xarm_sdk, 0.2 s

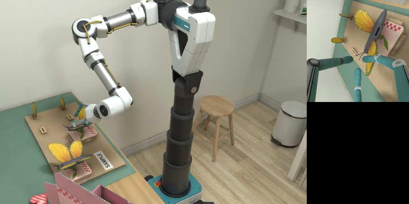R 506 -134 176, 30 -74 -60, 12 66 -74, 24, tips 0 -19 199, 16 9 199, -16 9 199. Base. Camera 762 997 1027, -42 -72 -55, -87 48 4
arm.set_servo_cartesian([506.4, -133.7, 175.6, -129.0, 16.9, -170.8])
arm.set_gripper_position(116)
arm.move_thumb(0.0, -18.6, 198.9)
arm.move_index(15.8, 8.8, 199.2)
arm.move_middle(-15.8, 9.2, 198.7)
base.move(0.0, 0.0, 0.0)

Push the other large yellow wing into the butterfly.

arm.set_servo_cartesian([522.9, -169.4, 182.1, -134.2, 22.0, -182.1])
arm.set_gripper_position(98)
arm.move_thumb(0.0, -16.6, 198.9)
arm.move_index(11.8, 6.8, 198.2)
arm.move_middle(-12.8, 7.1, 198.8)
base.move(0.1, -0.2, 0.0)
